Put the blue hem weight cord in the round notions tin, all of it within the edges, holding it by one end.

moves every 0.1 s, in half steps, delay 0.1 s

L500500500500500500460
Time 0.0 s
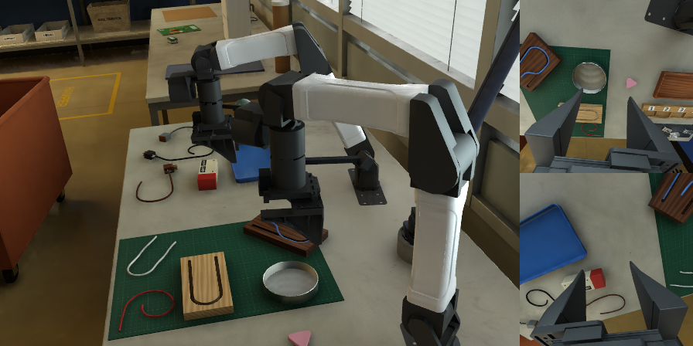C528 R475644545501600499500499400075 L516631437501600500500500400075

L498502510500502500460
L493506523500504500460
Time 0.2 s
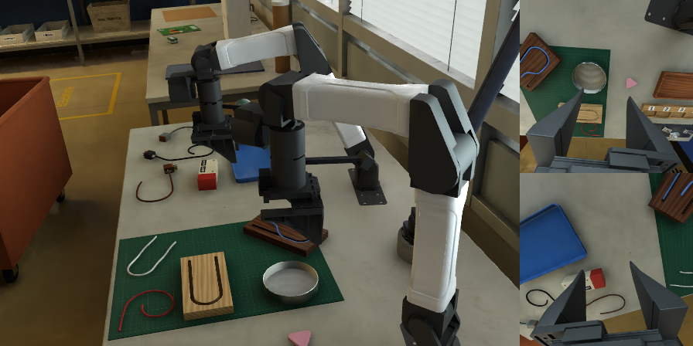C528 R475644545501600499500499400075 L516631438501600501499501400050

L483512552501510502474
L469516585501514502500
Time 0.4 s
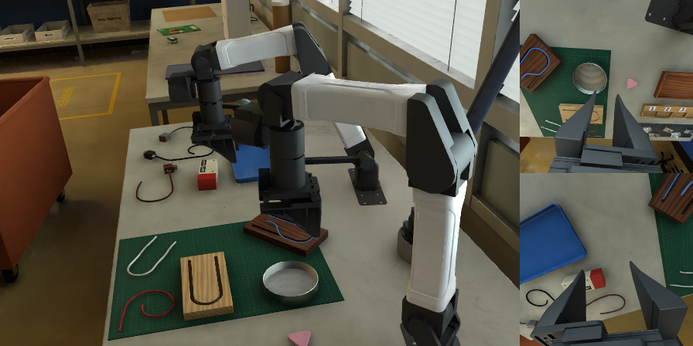C528 R475644545501600499500499400075 L515632440501600500497500400024

L462522608504520503500
L459528621504522505500
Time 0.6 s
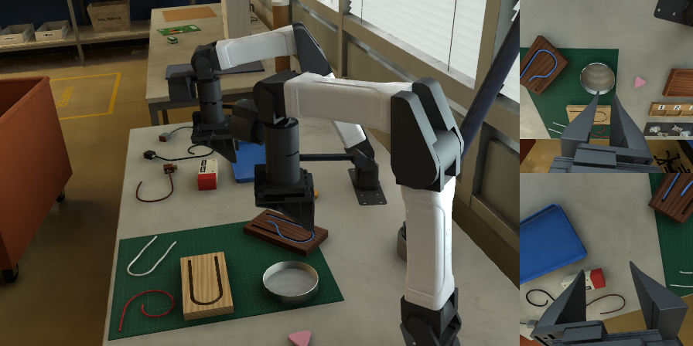C528 R475644545501600499500499400075 L513633446501600500493500400024

L459532623505524506500
L458536626507526506500
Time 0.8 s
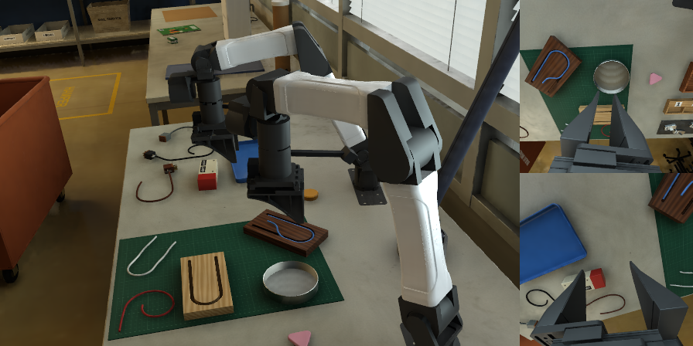C528 R475644545501600499500499400075 L509636458499600502485502401024

L456538627508530507500
L457540624509532509500
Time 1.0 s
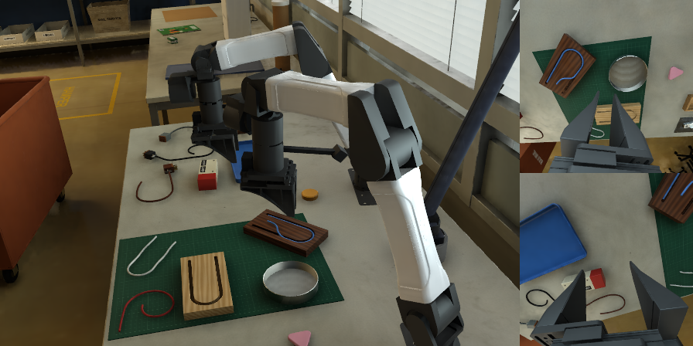C528 R475644545501600499500499400075 L506638466498600503480503402024

L459542623511536510500
L461546620512538512500
